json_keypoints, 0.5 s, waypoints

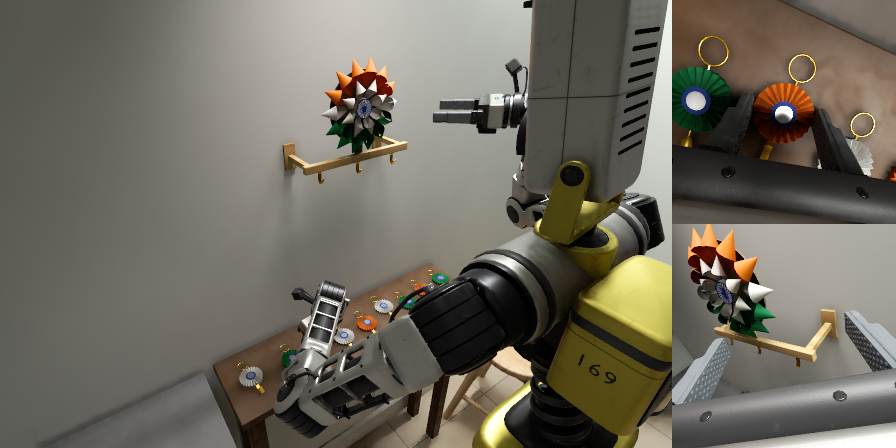R 417 -126 592, 80 60 -7, 60 -80 -2, 110. L 491 177 17, 33 5 -94, 16 -99 0, 57. Camera -160 530 801, 72 -47 -50, -55 -83 -1
{"right": {"points": [320.7, -197.5, 600.8, 377.8, -73.8, 593.5, 455.4, -178.0, 591.5]}, "left": {"points": [450.9, 171.1, 130.3, 496.9, 139.6, 17.3, 485.0, 215.3, 17.4]}}

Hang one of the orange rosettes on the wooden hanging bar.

{"left": {"points": [449.7, 180.4, 134.7, 495.9, 146.1, 23.7, 487.1, 215.9, 20.8]}}
